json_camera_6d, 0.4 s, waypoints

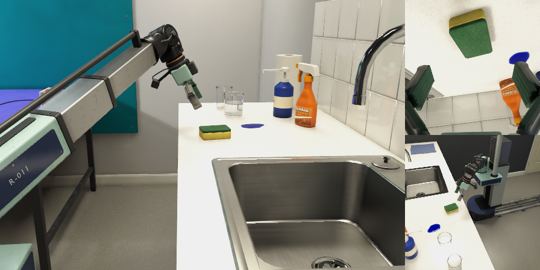R -11 -101 1215, 47 82 32, 1 -36 93, 96. Base. Camera 1266, 0 -96 -28
{"arm": {"position": [-0.011, -0.101, 1.215], "rotation": [-0.883, 0.434, 0.178, 0.009, -0.364, 0.932], "gripper": 0.096}, "base": [0.000, 0.000, 0.000]}

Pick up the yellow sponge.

{"arm": {"position": [-0.022, -0.079, 1.216], "rotation": [-0.801, 0.598, -0.018, -0.223, -0.271, 0.936], "gripper": 0.096}, "base": [0.000, 0.000, 0.000]}
